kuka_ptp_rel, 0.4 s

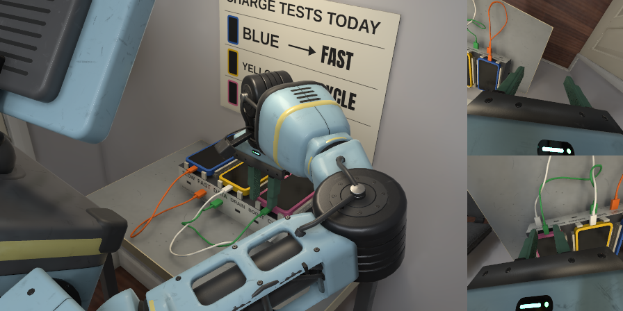R joints 138 28 -94 92 -76 93 -116, 537 -123 965, 0 0 -100, 2 100 0, 31. L joints 150 51 -84 101 114 -113 65, 460 275 1100, 0 0 -100, -16 99 0, 80. Torso joints 333. Base. Camera -10 -540 1476, 63 57 -52, 67 -74 0

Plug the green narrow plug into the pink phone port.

R: PTP_REL {A1 5.55, A2 -0.87, A3 2.97, A4 2.08, A5 5.87, A6 4.61, A7 4.32}
R: GRIP(84.5)
L: PTP_REL {A1 -0.26, A2 0.10, A3 -0.12, A4 0.21, A5 -0.12, A6 0.23, A7 0.00}
SET_torso({t1 2.1})
